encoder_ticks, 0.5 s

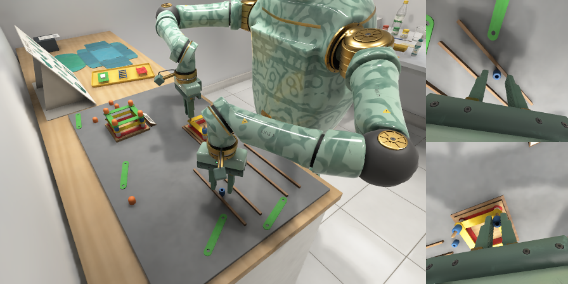R joints 100 29 -96 115 -124 102 53, 418 -85 80, 0 0 -100, 2 -100 0, 15. L joints 84 52 -82 112 114 -108 -39, 460 234 46, 0 0 -100, 73 -69 0, 33. Torso joints 281. Base. Camera 665 624 550, -33 -70 -63, -90 44 -2
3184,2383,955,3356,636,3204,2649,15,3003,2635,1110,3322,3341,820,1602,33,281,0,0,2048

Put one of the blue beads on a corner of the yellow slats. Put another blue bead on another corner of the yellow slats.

3161,2380,942,3349,616,3185,2656,9,2986,2632,1110,3315,3319,833,1592,33,281,0,0,2048
